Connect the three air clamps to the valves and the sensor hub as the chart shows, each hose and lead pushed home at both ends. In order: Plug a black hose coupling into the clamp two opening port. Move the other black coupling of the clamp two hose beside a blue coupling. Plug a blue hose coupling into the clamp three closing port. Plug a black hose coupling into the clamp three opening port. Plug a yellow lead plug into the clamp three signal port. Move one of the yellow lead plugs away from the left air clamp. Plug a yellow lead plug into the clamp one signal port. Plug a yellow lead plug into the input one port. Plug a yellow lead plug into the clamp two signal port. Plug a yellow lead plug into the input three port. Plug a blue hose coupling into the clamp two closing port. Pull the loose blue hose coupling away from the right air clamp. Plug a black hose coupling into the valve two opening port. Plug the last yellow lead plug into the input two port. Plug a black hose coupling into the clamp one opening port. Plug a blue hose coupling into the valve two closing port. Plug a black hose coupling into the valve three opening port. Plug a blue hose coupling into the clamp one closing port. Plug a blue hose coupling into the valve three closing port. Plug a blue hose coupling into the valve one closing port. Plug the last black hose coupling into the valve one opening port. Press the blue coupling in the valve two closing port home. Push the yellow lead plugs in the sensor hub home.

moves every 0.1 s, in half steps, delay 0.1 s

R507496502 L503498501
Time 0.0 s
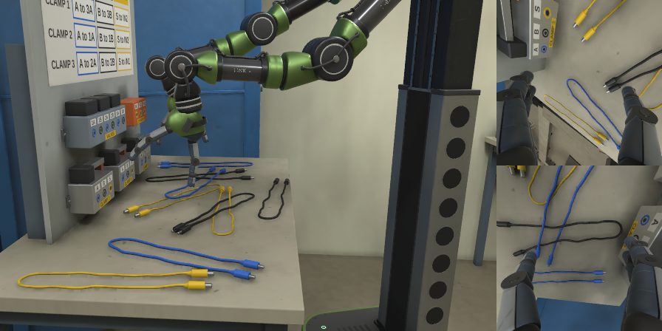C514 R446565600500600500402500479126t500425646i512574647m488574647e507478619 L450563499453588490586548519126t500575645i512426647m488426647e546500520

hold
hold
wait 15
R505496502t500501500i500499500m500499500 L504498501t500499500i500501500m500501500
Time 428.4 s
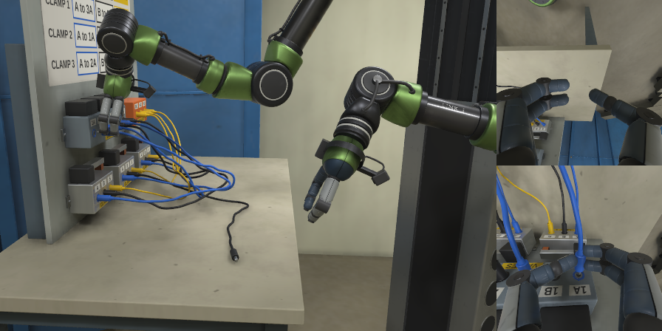C514 R420544500483598493511495401006t500489628i512512631m488512631e510514513 L527566431462592507483500402026t500522630i512479630m488479630e637525434

R490502502
R490500502
R489498500
R491496499
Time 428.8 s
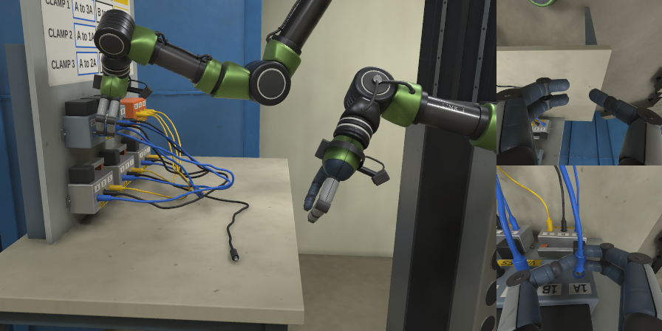C514 R418544500483598493511495401006t500489628i512513631m488512631e508514513 L527566431462592507483500402026t500522630i512479630m488479630e637525434

R492494501t500508496i500492496m500492496
Rt500509495i500491495m500491495
Rt500510494m500490494
hold
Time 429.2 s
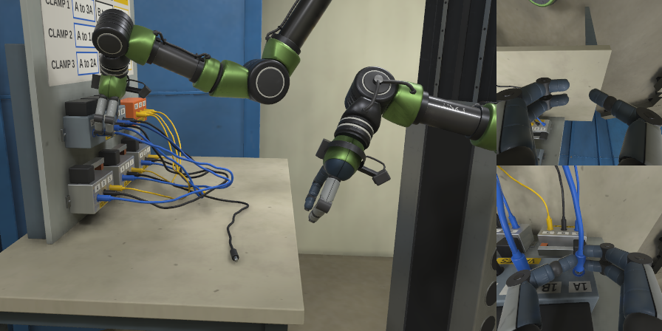C514 R418544500483598493511495401006t500489628i512513631m488512631e508513513 L528566431462592507483500402026t500522630i512479630m488479630e637526434

hold
hold
hold
hold
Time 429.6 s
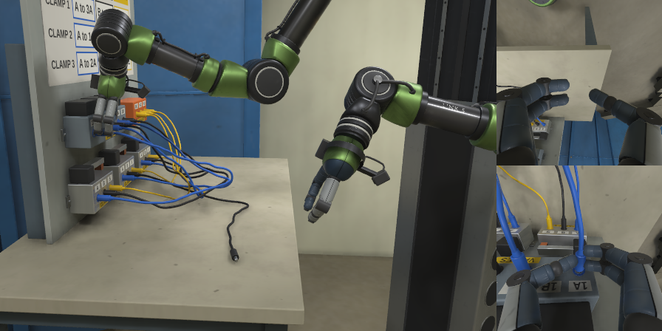C514 R417544500483598493511495401006t500490627i512513631m488512631e508513513 L527566431462592507483500402026t500522630i512479630m488479630e637526434

R494496500t500513492i500487493m500487493
R490496502t500514491i500487492m500486492
R484496502
R477498502i500486492
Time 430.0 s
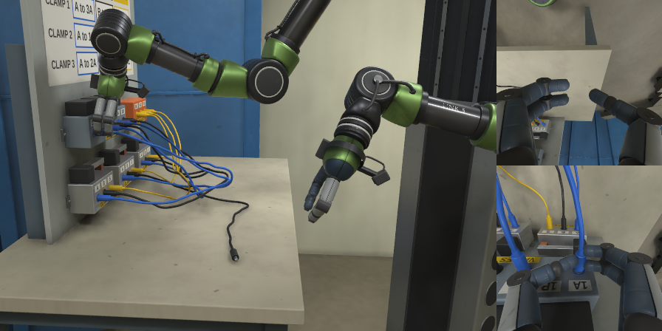C514 R417544500483598493511495401005t500491627i512513631m488512631e507513513 L528566431462592507483500402026t500522630i512479630m488479630e637526434

R474498503
R472496504
R475498503
hold
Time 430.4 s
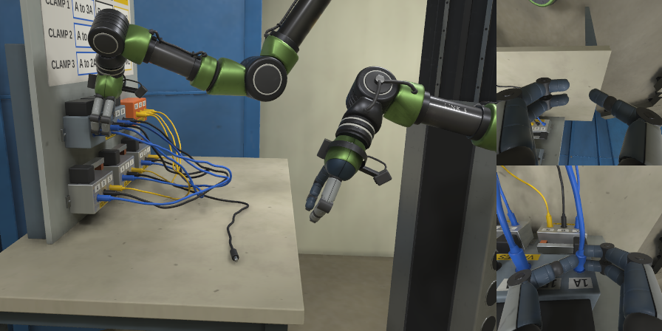C514 R416544500483598493511495401005t500491627i512513631m488512631e505512513 L528566430462592507483500402026t500522630i512479630m488479630e637526434

hold
hold
hold
R488496502
R494496502
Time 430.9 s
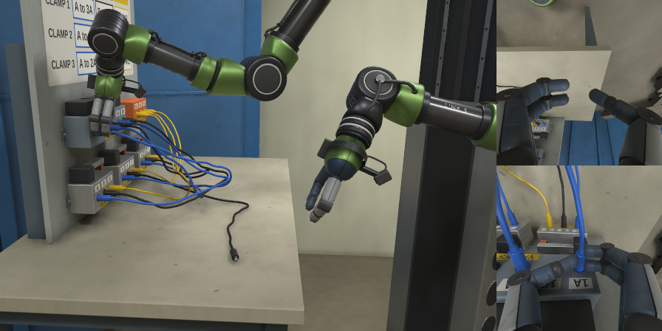C514 R416544500483598493512495401005t500491627i512513631m488512631e506512513 L528566431462592507483500402026t500522630i512479630m488479630e637526434

R501496502
R506498500500500500500
hold
hold
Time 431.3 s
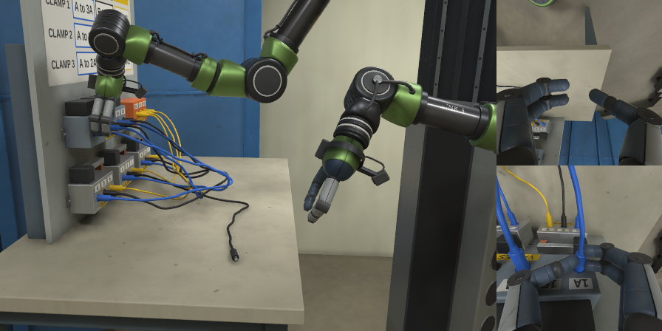C514 R416544500482598493512495401005t500491627i512513631m488512631e507513513 L527566431462592507483500402026t500522630i512479630m488479630e637526434

R504496501
hold
Rt500510494i500489493m500488493
Ri500489494m500489494
Rt500508495i500491494m500490494
Rt500501499i500497497m500497497
Rt500493502i500503499m500504499
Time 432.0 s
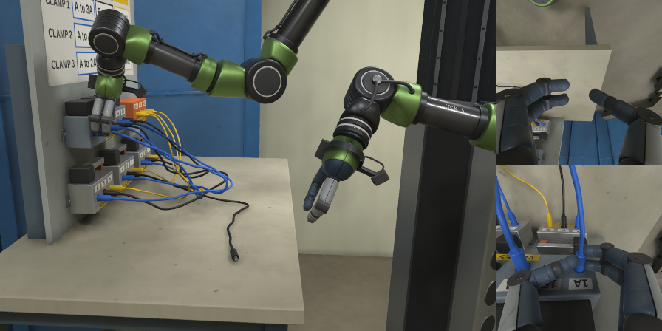C514 R416544500483598493512495401006t500490627i512513631m488513631e507513513 L527566431462592507483500402026t500522630i512479630m488479630e637525434

Rt500490502i500506499m500506499
R504498501t500490503i500506500m500507500
Ri500504500m500504500
Rt500498501
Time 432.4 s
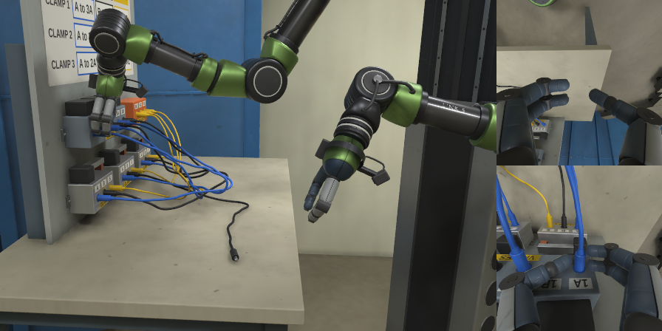C514 R416544501483598493511495401022t500480630i512519631m488519631e507513513 L527566431462592507483500402026t500522630i512479630m488479630e637525434

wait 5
R504496501
R506492500
R515484499
R525474497500498500500
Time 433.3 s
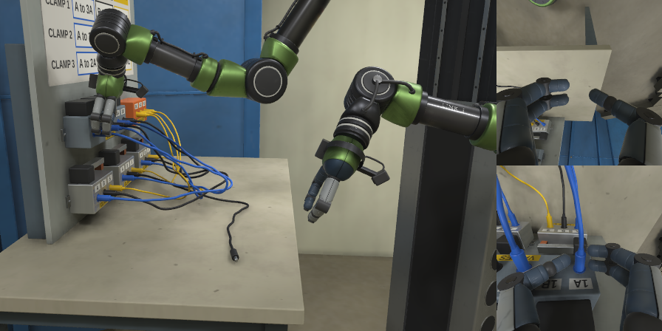C514 R417544501483598493511495401022t500480630i512519630m488519630e507513513 L527566431462592507483500402026t500522630i512479630m488479630e637525434

R542470491500490500500
R560470484501478497500
R579484471501462497500t500498500i500502500m500502500
R596502461501446496500
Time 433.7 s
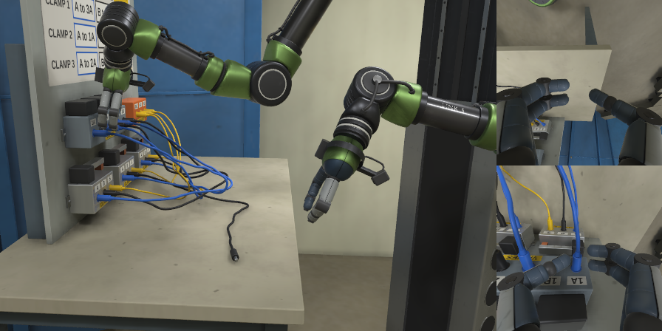C514 R423539499484598492518495402022t500480630i512519630m488519630e513516513 L527566431462592507483500402026t500522630i512479630m488479630e637525434

R607522448501432496500
R614540444501424496500
R616554439501420496500
R618564438499418498500
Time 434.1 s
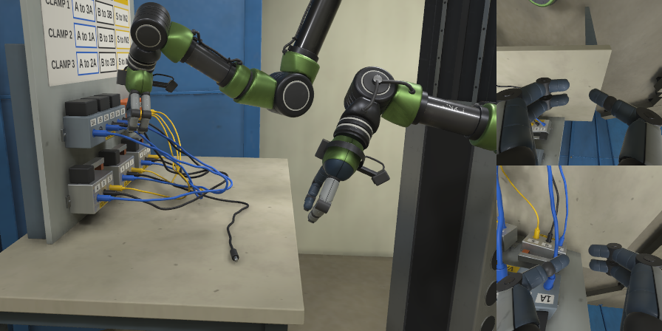C514 R440543490490599487553495415026t500478630i512521631m488521630e529523516 L527566431462592507483500402026t500522630i512479630m488479630e637525434

R617572436499416498500
R619578435498418501500
R619584435498418501500
R620588437497422503500
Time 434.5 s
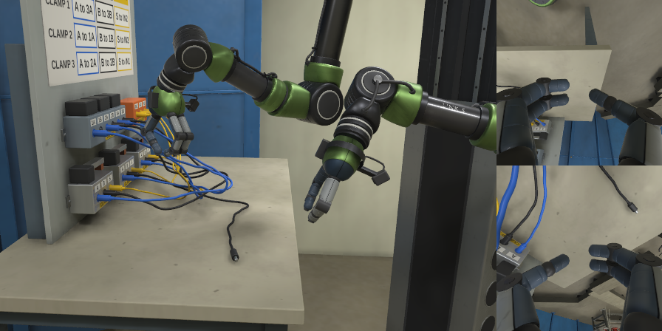C514 R459555480497599485585494448026t500478630i512521631m488521630e547527523 L527566431462592507483500402026t500522630i512479630m488479630e637526434

R618592438495424504500
R616598439493428505500
R608602441493434505500
R601604444494440506500
